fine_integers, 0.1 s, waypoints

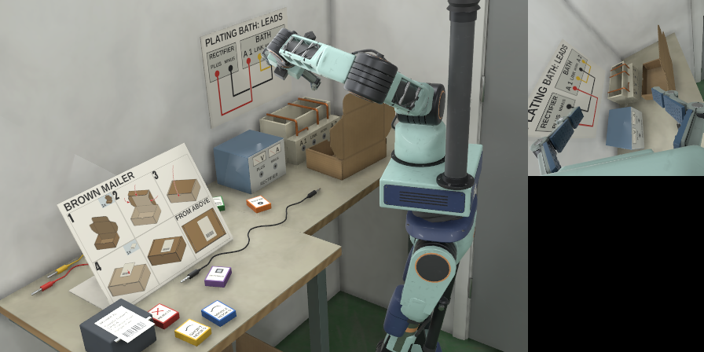R 424 -130 382, 24 -81 -53, -89 3 -45, 138. Base. Camera -263 1684 993, 37 -82 -43, -93 -37 -8
42368,-13032,38244,15033,-19834,12891,13798,0,0,0

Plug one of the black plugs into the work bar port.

43207,-14931,36700,12290,-22455,13221,13800,-24,33,-2
